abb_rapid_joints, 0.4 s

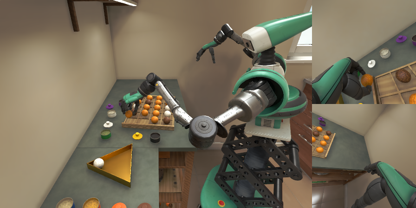R joints 121 70 -73 129 -93 95 -122, 421 -210 251, 0 0 -100, 100 0 0, 96, tips 15 -12 123, 21 106 124, 4 106 125, -13 107 122, -28 104 102. L joints 60 61 -37 101 32 -88 61, 599 409 91, 13 10 -99, -78 -61 -16, 20, tips 15 -23 124, 15 -71 125, 6 -43 68, -10 -41 61, -21 -40 55. Torso joints 205. Camera 70 963 544, 48 -74 -47, -84 -54 -1
T_ROB_R: MoveAbsJ [121.4,69.9,-73.2,128.7,-92.6,95.1,-122.1], vmax, fine, tool0;
T_ROB_R: g_MoveTo 96.0;
T_ROB_R: Set_thumb [14.9,-12.0,123.1];
T_ROB_R: Set_index [21.1,105.6,124.2];
T_ROB_R: Set_middle [3.9,106.3,125.3];
T_ROB_R: Set_ring [-12.5,106.7,121.6];
T_ROB_R: Set_little [-28.1,104.3,102.2];
T_ROB_L: MoveAbsJ [60.2,60.6,-37.4,101.2,32.5,-88.0,61.0], vmax, fine, tool0;
T_ROB_L: g_MoveTo 19.9;
T_ROB_L: Set_thumb [15.4,-22.6,124.4];
T_ROB_L: Set_index [15.0,-71.5,125.1];
T_ROB_L: Set_middle [6.4,-43.5,68.4];
T_ROB_L: Set_ring [-9.5,-40.6,61.3];
T_ROB_L: Set_little [-21.2,-40.3,55.2];
Set_torso [205.3];

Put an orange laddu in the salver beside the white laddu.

T_ROB_R: MoveAbsJ [121.4,70.0,-73.2,128.8,-92.6,95.0,-122.1], vmax, fine, tool0;
T_ROB_L: MoveAbsJ [47.5,80.8,-30.2,105.5,42.1,-73.0,61.6], vmax, fine, tool0;
T_ROB_L: g_MoveTo 4.6;
T_ROB_L: Set_thumb [15.7,-26.3,123.7];
T_ROB_L: Set_index [16.0,-67.5,124.1];
T_ROB_L: Set_middle [6.3,-43.5,68.7];
T_ROB_L: Set_ring [-10.5,-41.6,60.3];
T_ROB_L: Set_little [-20.7,-39.9,55.5];
